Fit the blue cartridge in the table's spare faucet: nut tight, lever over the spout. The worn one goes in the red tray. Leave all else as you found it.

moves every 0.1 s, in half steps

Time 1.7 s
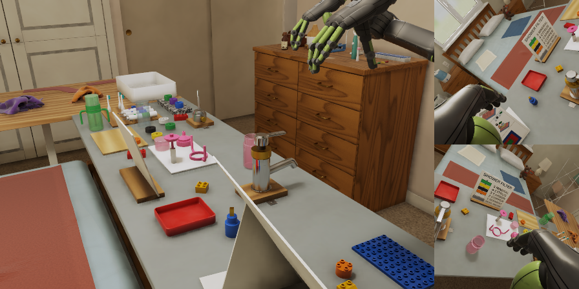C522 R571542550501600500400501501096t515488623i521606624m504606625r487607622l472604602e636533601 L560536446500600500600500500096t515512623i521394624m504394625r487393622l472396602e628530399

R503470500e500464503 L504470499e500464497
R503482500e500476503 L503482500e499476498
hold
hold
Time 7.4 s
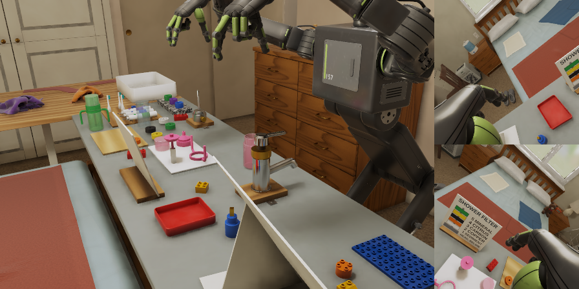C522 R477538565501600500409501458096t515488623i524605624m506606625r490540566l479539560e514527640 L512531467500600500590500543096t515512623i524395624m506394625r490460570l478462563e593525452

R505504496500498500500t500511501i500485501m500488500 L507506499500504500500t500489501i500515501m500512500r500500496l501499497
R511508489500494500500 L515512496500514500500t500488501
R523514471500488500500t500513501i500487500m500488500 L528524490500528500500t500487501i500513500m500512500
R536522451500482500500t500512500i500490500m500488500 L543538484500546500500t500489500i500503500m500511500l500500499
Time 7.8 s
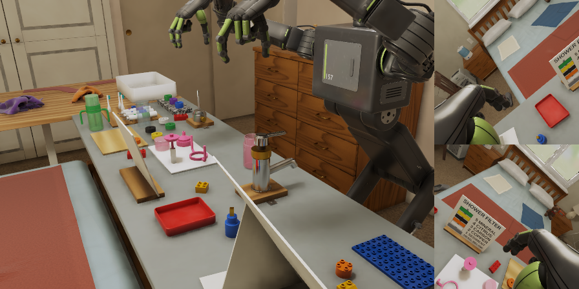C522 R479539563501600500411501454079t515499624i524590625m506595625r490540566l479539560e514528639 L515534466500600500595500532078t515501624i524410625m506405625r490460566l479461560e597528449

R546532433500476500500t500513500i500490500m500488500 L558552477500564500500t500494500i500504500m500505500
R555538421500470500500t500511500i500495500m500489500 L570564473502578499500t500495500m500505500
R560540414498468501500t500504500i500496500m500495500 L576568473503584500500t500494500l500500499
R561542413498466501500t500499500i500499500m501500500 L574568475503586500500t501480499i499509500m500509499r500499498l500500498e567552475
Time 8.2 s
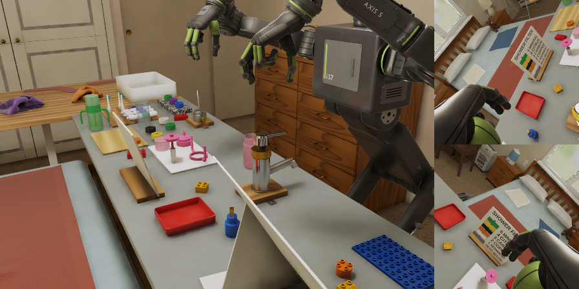C522 R490547546501600500423501436056t515512624i524582625m506582625r490540566l479539560e511530631 L529547460500600500598500478065t515493624i524413625m506412625r490460566l479461560e612542440

R561542416500466500500t501511499i499493499m500495499r500500499l500500499 L568568477500588500500t500493500i500504500m500504500r500499499l500500499
R560542417500466500500t500502500i500499500m500498500r500501500l500501500 L559568479500588500500t500504500i500499500m501500500r500500501l501500500
R558544416498466501500t501515498i499492499m500491498r500501499l500500499 L552570482502586499500r500500501
R558542416497466500500t499497500i500502500m500501500r500500501l500500501 L544570485502586499500m500497500
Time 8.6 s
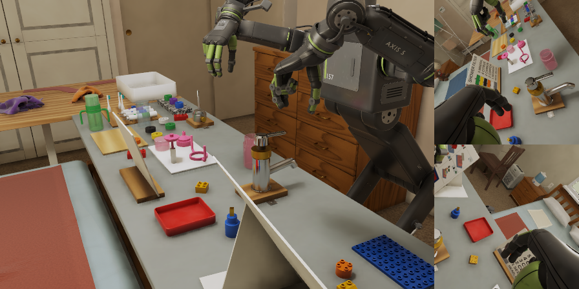C522 R503556526500600501442500418047t516517624i523578625m506579625r490541566l479539559e508533618 L542562455499600500564500423059t515489625i524415626m507415625r490460566l479461559e619551438

R560542417499468498500 L540568489500586500500
R560542417500468500500m500504501 L535568490499588498500
R560542417498466501500 L531564491499582498500e469508506
R560544417498466501500 L528558493500572500500e480492503
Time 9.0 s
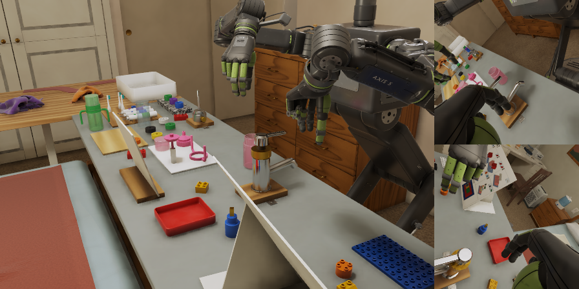C522 R516565507500600501465501406051t515514624i523580625m506580625r490540567l478539560e509538601 L549577452500600500505500400063t515492624i524414625m506414625r490460566l479461559e614556439

R553548428498470501500t500499500l500500499 L522542495500556500500e488482501
R541554445499478498500 L514528499499536498500e491484502
R524552469499486498500 L508516501499520498500e493488501
R511538489
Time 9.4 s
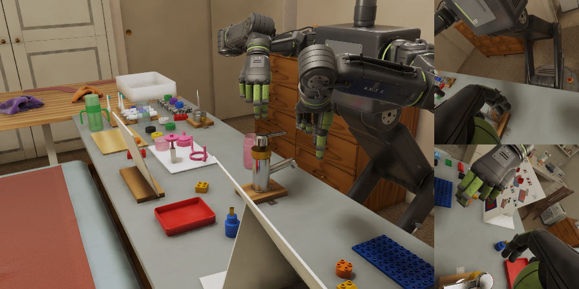C522 R525576494500600501482501402051t515514624i523580625m506580625r490540567l478539559e511544590 L553583451500600500475500403063t515492624i524414625m506414625r490460566l479461559e613553439

R503524500
hold
L501500502
hold
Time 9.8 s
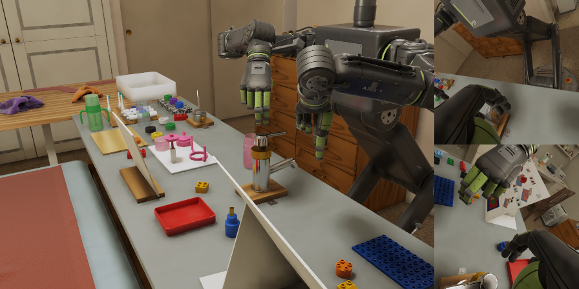C522 R525579494500600500482500402052t515513624i523580625m506580625r490540567l478539559e511546590 L553583451500600500474500403063t515492624i524414625m506414625r490460566l479461559e613552439

hold
R500502503
hold
R501504504 L502502506
hold
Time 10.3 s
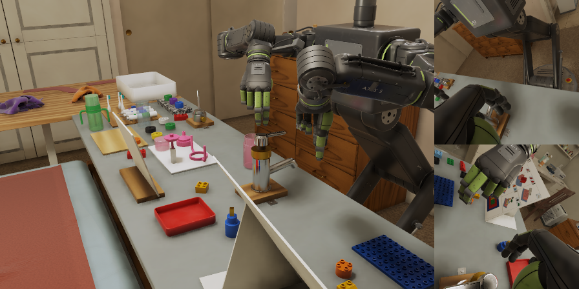C522 R525579494500600500482500402052t515513624i523580625m506580625r490540567l478539559e510546590 L553584451500600500475500403063t515492624i524414625m506414625r490460566l479461559e613552439

R501502504
hold
hold
R501510504
R498522507
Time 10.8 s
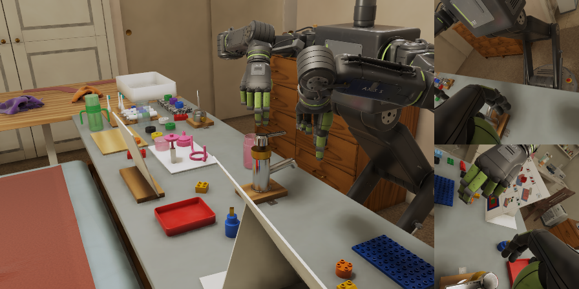C522 R525580494500600500482500402052t515513624i523580625m506580625r490540567l478539559e510546590 L553584451500600500475500403063t515492624i524414625m506414625r490460566l479461559e613552439

R496542508
R497556510
R498558507
R499550506
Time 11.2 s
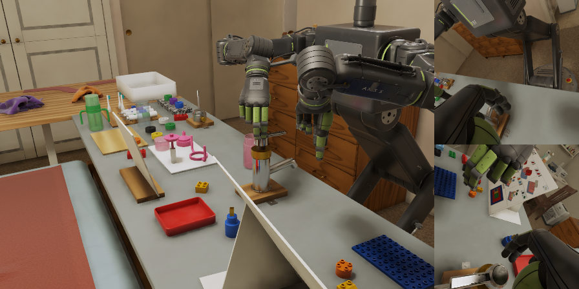C522 R524590495500600500482500402052t515513624i523580625m506580625r490540567l478539559e509552592 L553584452500600500475500403063t515492624i524414625m506414625r490460566l479461559e613552439

R501540504
R501526502
R501514502
hold
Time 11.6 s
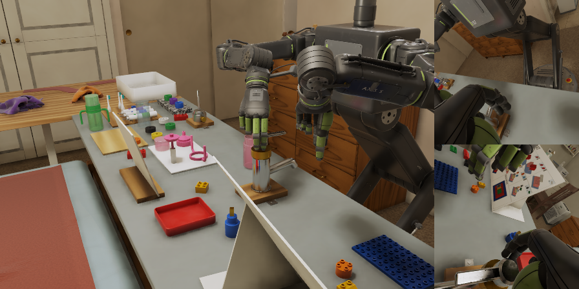C522 R524597495500600500482500402052t515513624i523580625m506580625r490540567l478539559e509555593 L553584451500600500475500403063t515492624i524414625m506414625r490460566l479461559e613552439

hold
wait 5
Rt500505500i500496500m500495500
hold
R501500502t500505500i500496500m500495500
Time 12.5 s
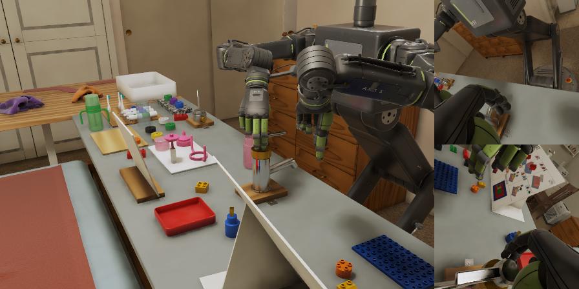C522 R524597495500600500482500402044t515517624i523576625m506576625r490540567l478539559e509555593 L553584451500600500475500403063t515492624i524414625m506414625r490460566l479461559e613552439

Rt500504500i500496500m500495500
Rt500504500i500496500m500495500
Ri500496500m500495500
Rt500504500i500496500m500495500
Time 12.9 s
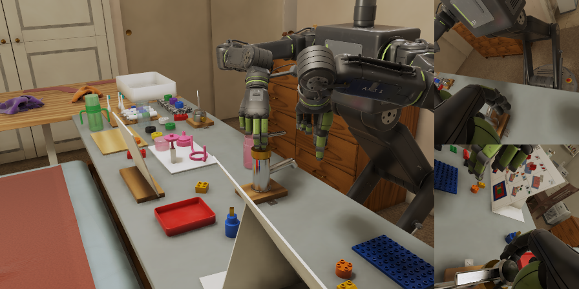C522 R524597495500600500482500402035t515521624i523572625m506570625r490540567l478539559e509555593 L553584451500600500475500403063t515492624i524414625m506414625r490460566l479461559e613552439

Rt500504500i500496500m500495500
Rt500499500i500496500m500501500
Rt500501500i500501500m500499500
Rt501511498i500497499m500494498r500500498l501500499
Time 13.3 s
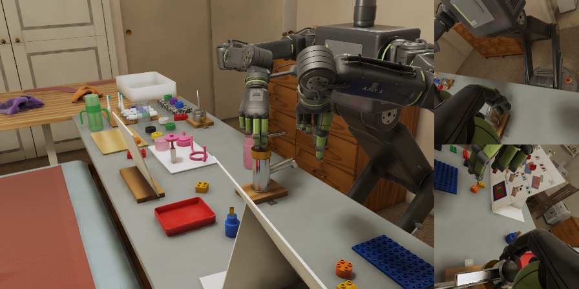C522 R524597495500600500482500402034t515521624i523570625m506570626r490540567l478539559e509555593 L553584451500600500475500403063t515492624i524414625m506414625r490460566l479461559e613552439

Rt502522494i499492498m500489496r500500497l501500497
Rt502521495i499491498
Rt502520495i499491498m499489496r500500497
R502494503t501520495i499490498r500500497l501501497
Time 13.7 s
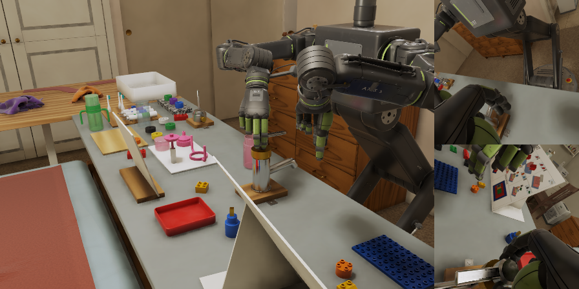C522 R524597495500600500482500402031t515524624i523569625m506569625r490540563l479539556e509555593 L553584452500600500475500403063t515492624i524414625m506414625r490460566l479461559e613552439

R502486503
R501476504r500500497
R501468504i499491498r500500497l500500498
R501466502t502522494i499490498m500488496l500500498
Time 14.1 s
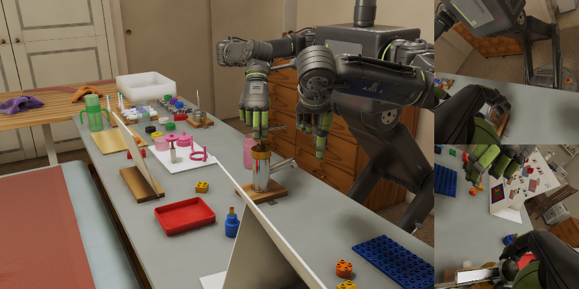C522 R524591495500600500482500402030t515524624i524569625m505569625r490540559l479540553e509553593 L553584451500600500475500403063t515492624i524414625m506414625r490460566l479461559e613552439

R501472502t502525493i499489497m500487496r500501497
R502482503t502527492i498487497m500486495l500501498
Rt502527491
Rr499501499
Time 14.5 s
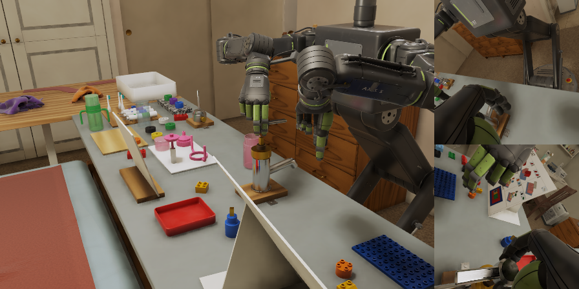C522 R525587495500600500482500402030t515524624i523569625m506569625r490541557l479541551e509550592 L553584451500600500475500403063t515492624i524414625m506414625r490460566l479461559e613552439

R500500503i499487496l500501499
hold
R499498508r500502499 L497500510500504500500
R498496520e499498506 L491500520500512500500e482486504
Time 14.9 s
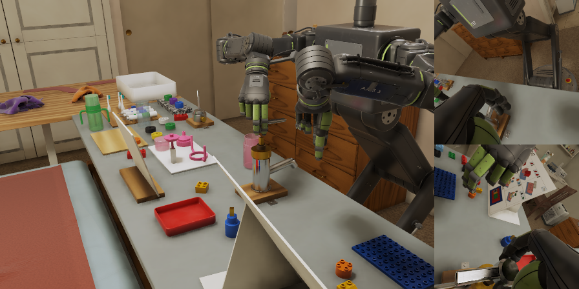C522 R524587496500600500482500402030t515524624i524569625m506569625r490542556l478542551e509550593 L553584452500600500472500404063t515492624i524414625m506414625r490460566l479461559e613552439

R492492542500502500500e490492539 L477502539500526500500e466472512
R484486566500506500500e486490560 L463504560500544500500e441466521
R477484590500510500500e485492581 L452506581500558500500e418460534
R473484605500512500500 L442504594500568500500e398448552
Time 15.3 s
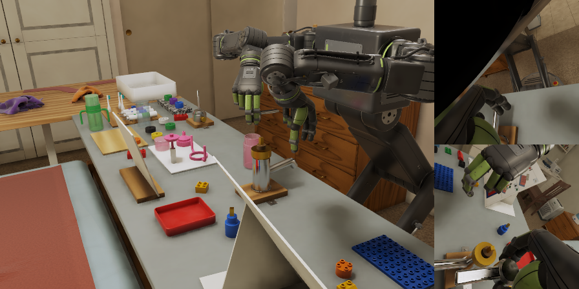C522 R520584511500600500477500403030t515524624i524569625m506569625r490543556l478542550e507549605 L543585466500600500440500420063t515492624i524414625m506414625r490460566l479461559e600545444

R474490612500516500500 L437504601500574500500e389452570
R475494614500518500500 L438506602498574501500e390452584
R474496615500520500500 L443508596501566502500e405456590
R474498615500522500500 L450510585501554502500e421470588
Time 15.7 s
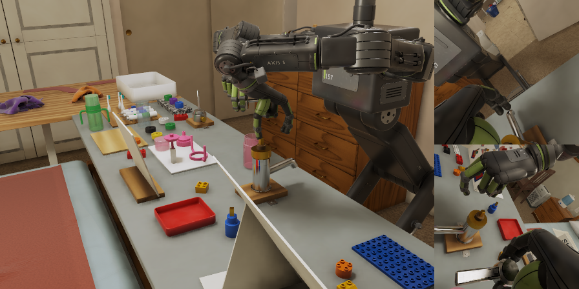C522 R514582537500600499463499407030t515524624i524569625m506569625r490543556l478542550e507549630 L530586487500600500408500461063t515492624i524414625m506414625r490460566l479461559e578535461

R475500614502524499500 L461512567501536502500e441492570
R474498612502524499500 L475510543500516500500
R473498611503524500500 L488508520500506500500
R473498611503526500500 L498504507
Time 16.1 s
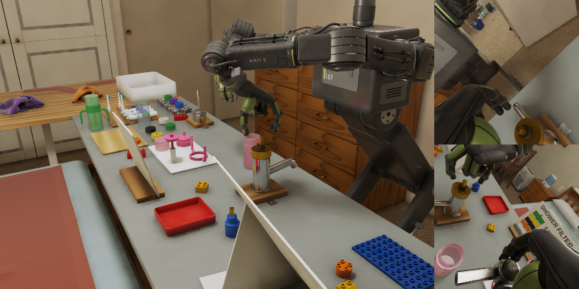C522 R508582562500600500446500416030t515524624i524569625m506569625r490543556l478542550e516550654 L524587496501600500404500473063t515492624i524414625m506414625r490460566l479461559e568535472

R478496604500524500500 L503502500
R479498593500522500500
R483498572502516499500
R490500546502510499500
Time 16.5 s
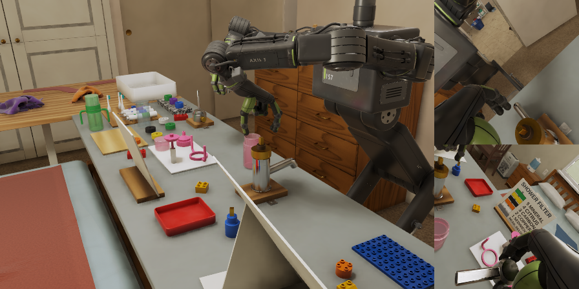C522 R504581580500600499434500424030t515524624i524569625m506569625r490543556l478542550e529550672 L524587496500600500404500473063t515492624i524414625m506414625r490460566l479461559e568535472

R496500524501506502500
hold
hold
hold
hold
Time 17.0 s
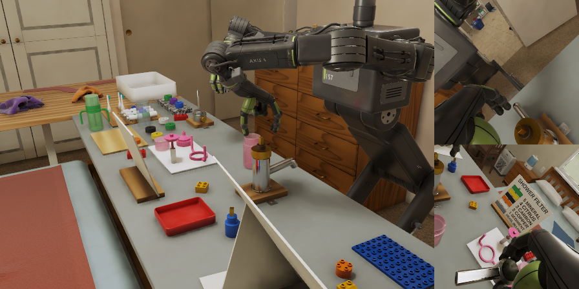C522 R503581582500600500433500426030t515524624i524569625m506569625r490543556l478542550e532551674 L524587496500600500404500473063t515492624i524414625m506414625r490460566l479461559e568535472

hold
hold
R505502496 L505502496
hold
hold
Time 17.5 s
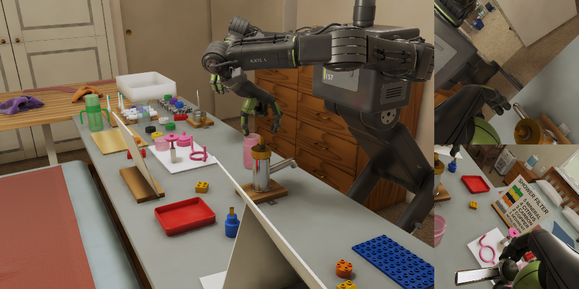C522 R503581582500600500433500426030t515524624i524569625m506569625r490543556l478542550e531551674 L525588496500600500404500473063t515492624i524414625m506414625r490460566l479461559e569535471

R503500498 L503500498
hold
L503502498t500498500i500503500m500503500
L503510498t500490500i500504500m500504500
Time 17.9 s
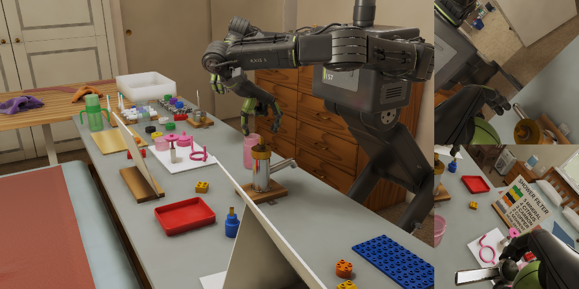C522 R503581582500600500433500426030t515524624i524569625m506569625r490543556l478542550e531551674 L525588495500600500404500473061t515491624i524415625m506415625r490460566l479461559e569535471

L503518495t500498500i500502500m500502500
L505532493t500488499i500505500m500506499r500500499l500500499
L505542493t500503500i500499500m501500500r500500501l500500501
L505546496i500499500m500499500
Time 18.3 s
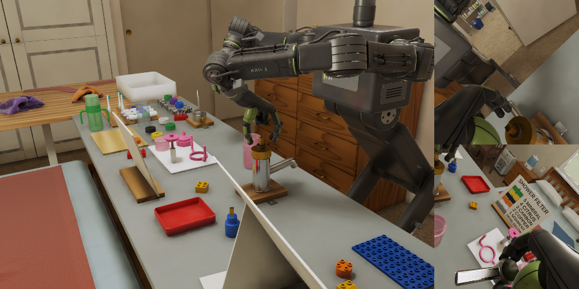C522 R503581582500600500433500426030t515524624i524569625m506569625r490543556l478542550e531551674 L525595494500600500404500473051t515485624i524418626m506419625r490460566l479461559e569538470

Ri497486496 L503542498i500498500r500500501l500500501e497514500
L503534500
L501524502
L503514500t500501500
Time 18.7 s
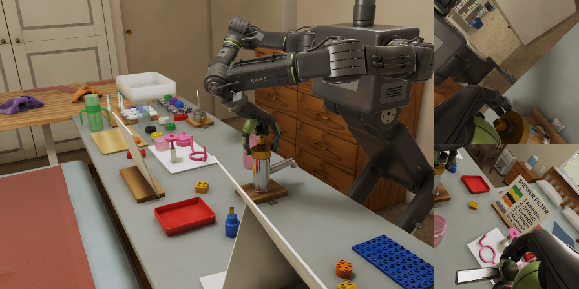C522 R503581582500600500433500426030t515524624i523569625m506568625r490543556l478542550e531550674 L525601494500600500404500473057t515489625i524417626m506417625r490460567l479461560e568541470

hold
hold
hold
Lt500495500i500505500m500505500
hold
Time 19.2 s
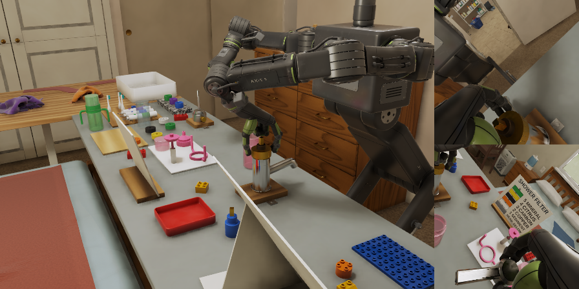C522 R503581582500600500433500426030t515524624i523569625m506568625r490543556l478542550e531550674 L525601494500600500404500473054t515488625i524419626m506419625r490460567l479461560e568542470

Li500505500m500505500
Lt500496500i500505500m500505500
L504502499t500501500i500501500m500505500
Lt500495500i500503500m500502500
Lt502476495i499511498m500509497r500500497l500500498
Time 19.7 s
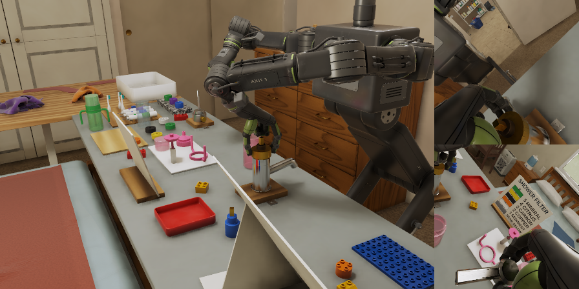C522 R503581582500600500433500426030t515524624i523569625m506568625r490543556l478542550e531550674 L525601494500600500404500473049t515487625i524422626m506423625r490460567l479461560e568541470

L502502499t504458487i498520495m500517494l501500497
L502502499500484500500t505453482i498523494m500521492r500500497
L504502499500452500500t505452481i498526493m499523492r500500497l501499497
L504502499500420503500m499524492r500500497e535500457
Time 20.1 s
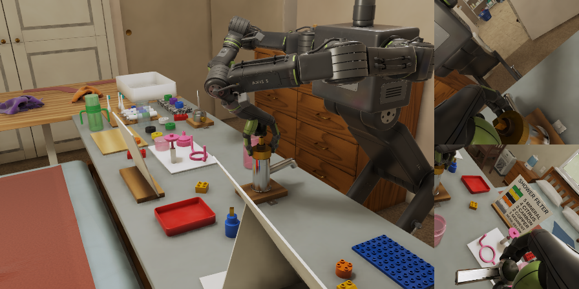C522 R503581582500600500433500426030t515524624i523569625m506568625r490543556l478542550e531550674 L525602494500600500410500457044t515483624i524423625m506424625r490460563l479461557e570542468

L504502499498398501500r500500497l500500498
L504502499500384500500m500523492r500500497l500500498e569492433
L504502499501380502500
L504502499501380502500t507453481r500499497l500499498e593480434
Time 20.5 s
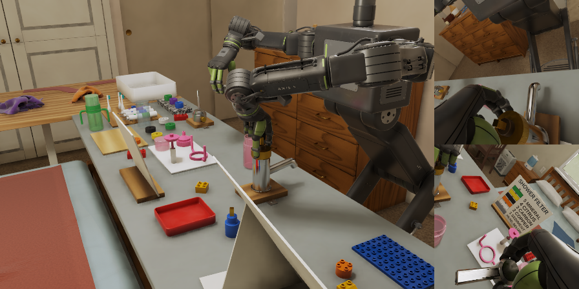C522 R503581582500600500433500426030t515524624i523569625m506568625r490543556l478542550e531550674 L525601494500600499470499405044t513483624i525424625m506424625r490460560l479460554e584541454

L504502499500380500500
L506502501500386500500t508453481r500499498l500499498e583462463
L506502501500400500500
L506504501500410500500t509453481r500499498l500499498e544436498
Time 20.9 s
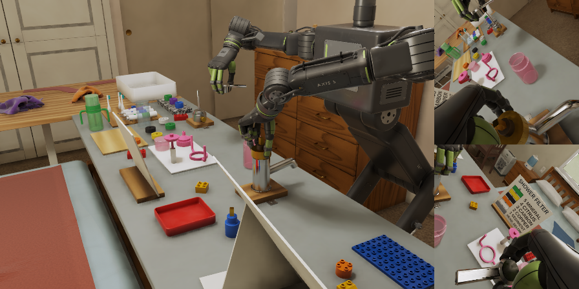C522 R504581582500600500433500426030t515524624i523569625m506568625r490543556l478542550e531551674 L525601494500600500550500414044t513483624i525424625m506424625r490459557l478459552e601533446

L506504501498428501500
Rt501526492 L506504501498448501500
L506504501500460500500i496526493r499498499
L506504501499464498500
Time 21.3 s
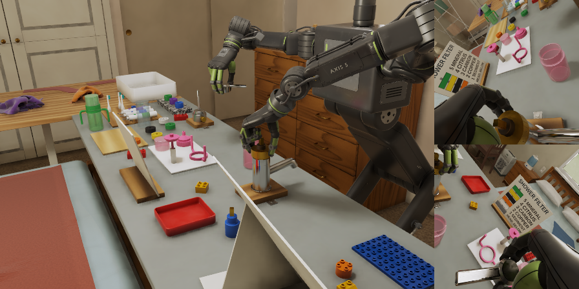C522 R503581582500600500433500426030t514524624i523569625m506569625r490543556l478542550e531550674 L525601494499600500582501443044t514483624i525424625m506424625r490458556l478458551e604520449

L506504501499466498500e485432545
L506504501499466498500e489452534
L506504501497464500500e495476519
L506504501497462500500e498496504
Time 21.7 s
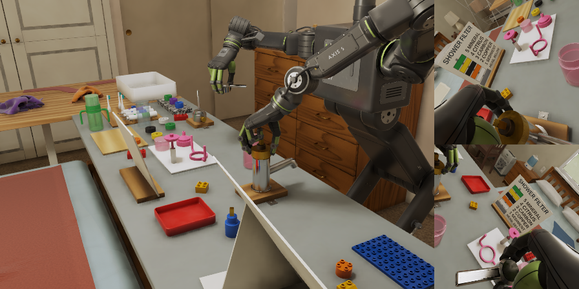C522 R503581582500600500433500426030t514524624i523569625m506569625r490543556l478542550e531550674 L525601494500600500594500466044t515483624i524423625m506424625r490457555l478458551e602510456

L506504501500458500500e501518489
L504504502500456500500e500536477
L504504502500454500500e495540478
L503502500500454500500e489530489
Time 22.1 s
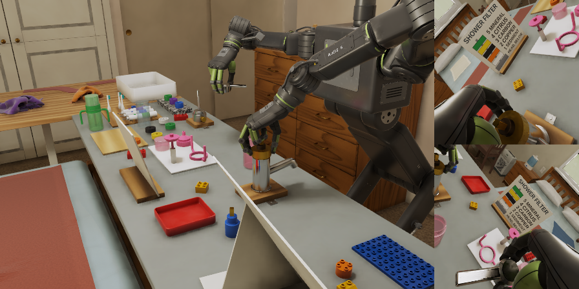C522 R504581582499600500433500426030t514524624i523569625m506569625r490543556l478542550e531550674 L525601494500600500600500498044t515483624i524423625m506424625r490457555l478458551e602516452

L503504500499438498500
L502504503497410500500
L502502503498392501500e421486558
L501502502500384500500
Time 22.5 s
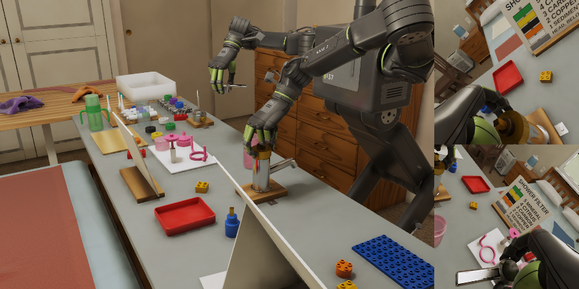C522 R504581582499600500433500426030t514524624i523569625m506569625r490543556l478542550e531550674 L525601494500600500582500557044t516483625i524423625m506425625r490457555l478458551e591517458

L500502500500382500500e416498574
L500502500497382500500
L500502500497382500500e432514566
L500502500500382500500
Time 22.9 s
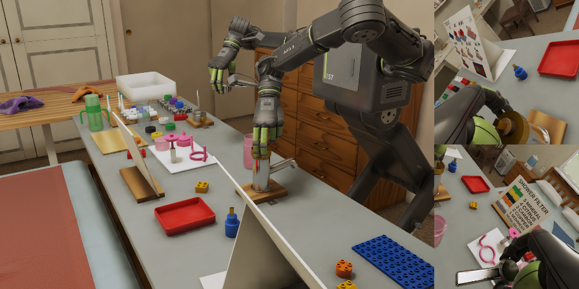C522 R503581582499600500433500426030t514524624i523569625m506569625r490543556l478542550e531550674 L525601494500600500507500600044t516483625i524424625m506425625r490457555l478458551e575518472

L500502500500388500500
L500502500500402500500e468526530
L502502499500432500500
L502502499500470500500
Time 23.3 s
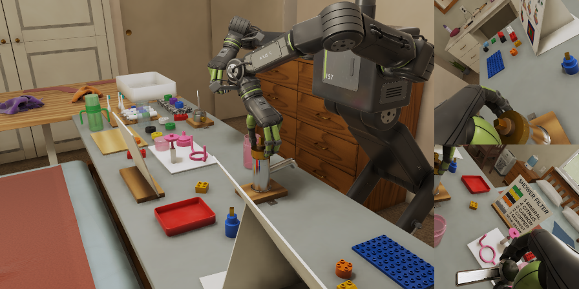C522 R503581582500600500433500426030t514524624i523569625m506569625r490543556l478542550e531550673 L525601494500600500441500581044t516483624i524424625m506425625r490457555l478458551e568524479

L500502497500492500500
hold
hold
L500502497500502500500t503474494i498514498m500512497
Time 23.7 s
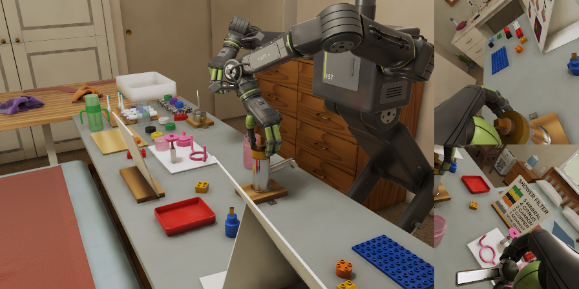C522 R503581582500600500433500426030t514524624i523569625m506569625r490543556l478542550e531550674 L525601494500600500438500579044t516483624i524424625m506425625r490457555l478458551e567524479

L500502497500506500500t499500500i500501500m500501500
L500502497500510500500t500502500i500498500m500498500
L500502497500516500500t500504500i500496500m500496500
L502502499500542500500t501509499i500491500m500491500r500501502l500501501
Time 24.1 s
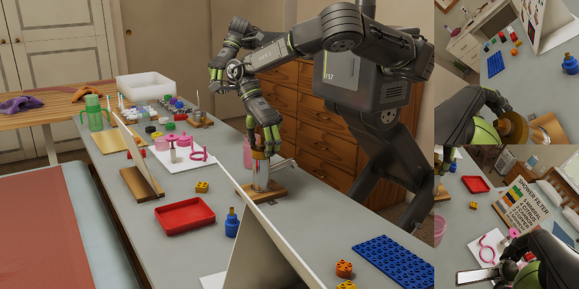C522 R503581582500600500433500426030t514524624i523569625m506569625r490543556l478542550e531550674 L525601494500600500448500585052t515487625i524420626m506421625r490457555l478458551e568524478

L502502499500570500500t500507500m501491500r501504504l501502505
L504502499501594502500t500502500i500498500m501495500r500501505l500501504e533470474
L504502499501608502500t499498500i499503500m500501500r500501503l501502504
L503500498500614500500t500496500m500503500r500500506l501501504e556474451
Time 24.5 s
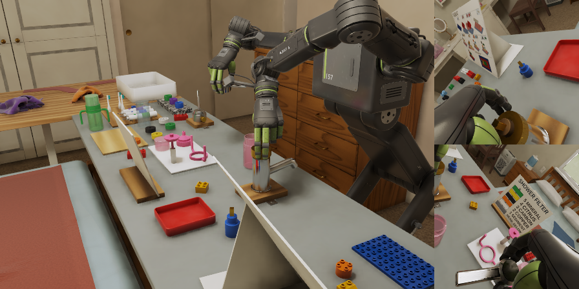C522 R503581582500600500433500426030t514524624i523569625m506569625r490543556l478542550e531550674 L525601494500600500519500598060t515491624i524417626m506416625r490459560l478460555e575519472

L502500499500616500500m500503500l501501504
L502502499500616500500t500498500e575492433
L503502500502614499500r500500502e584522419
L503502500502610499500l500500501
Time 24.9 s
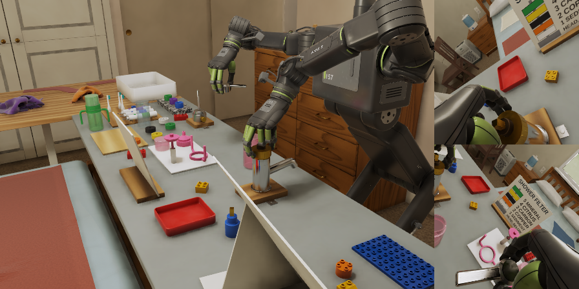C522 R503581582500600500433500426030t514524624i523569625m506569625r490543556l478542550e531550674 L525601495501600500587499549056t515489624i523418626m506418625r490460565l479461559e590518457

L503502498501606502500r500500501
L502500496501590502500
L500500497501568502500e539502482
L499502498500558500500
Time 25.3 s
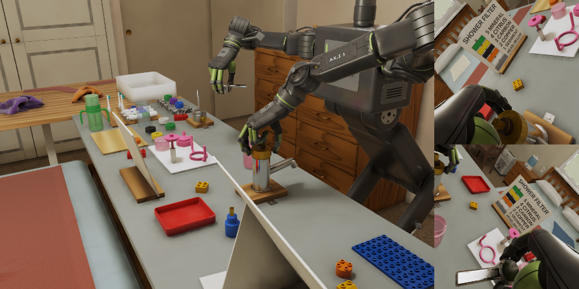C522 R504581582500600500433500426030t514524624i523569625m506569625r490543556l478542550e531551674 L525601494500600500599500488056t515489624i523418626m506418625r490460566l479461559e604523448

L502502499502556499500
L502500499503556500500e510524487
L500500500501554502500e513552474
L501502502501554502500e509572473
